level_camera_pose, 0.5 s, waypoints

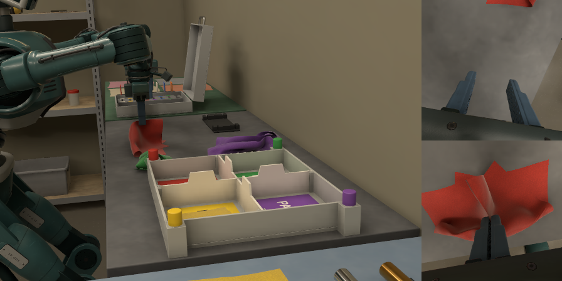R -218 319 1485, 0 100 1, 20 1 -98, 2. L -245 281 1724, -1 100 0, -98 -1 -19, 44. Base. Camera 401, -1 25 97, 100 4 0
R445580621500600501520501402002 L439570681499600500402499481044 B500500500

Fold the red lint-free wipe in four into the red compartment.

R445591621500600502520502402001
